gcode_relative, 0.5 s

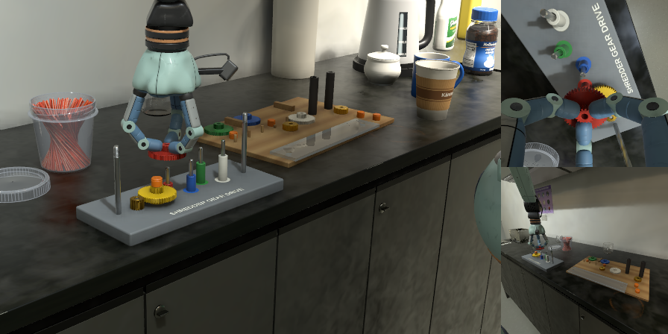R 349 425 85, 1 0 -100, -59 81 0, 12, tips 0 -14 132, 13 7 132, -12 6 132. Base. Camera -505 1048 447, 69 -64 -34, -67 -74 3

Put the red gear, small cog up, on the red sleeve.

G91 G1 X-0.2 Y0.3 Z-9.7 A0.0 B0.0 C0.0 S0.0
